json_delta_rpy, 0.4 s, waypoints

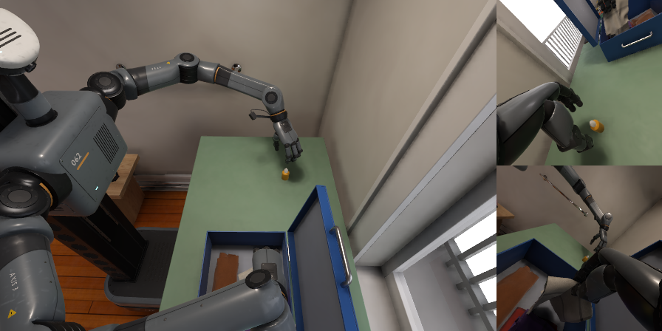R 596 -240 178, 0 25 -97, -1 97 25, 0, tips 16 37 124, 24 53 125, 6 54 125, -13 48 121. L 675 206 138, 2 0 -100, -59 81 -1, 60, tips 16 -9 124, 27 -85 125, 6 -85 124, -16 -85 121. Base. Camera 585 -450 825, -5 65 -76, 100 5 -2

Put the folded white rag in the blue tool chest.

{"right": {"position": {"x": -0.2, "y": -64.3, "z": -35.4}, "rotation": {"roll": 0.9, "pitch": 0.2, "yaw": 0.0}, "thumb": {"thumb_x": 3.0, "thumb_y": 23.0, "thumb_z": -8.8}, "index": {"index_x": -1.0, "index_y": -12.2, "index_z": -5.0}, "middle": {"middle_x": 0.0, "middle_y": -6.6, "middle_z": -3.1}, "ring": {"ring_x": -0.4, "ring_y": 0.1, "ring_z": 0.0}}, "left": {"position": {"x": -0.2, "y": -0.1, "z": 0.0}, "grip": 0.63, "thumb": {"thumb_x": -0.1, "thumb_y": 0.2, "thumb_z": 0.0}, "index": {"index_x": 0.1, "index_y": -0.2, "index_z": 0.0}, "middle": {"middle_x": 0.0, "middle_y": 0.2, "middle_z": 0.0}, "ring": {"ring_x": -0.3, "ring_y": 0.2, "ring_z": 0.0}}, "base": {"forward": -0.1, "left": 0.0, "turn_left": 0.0}}
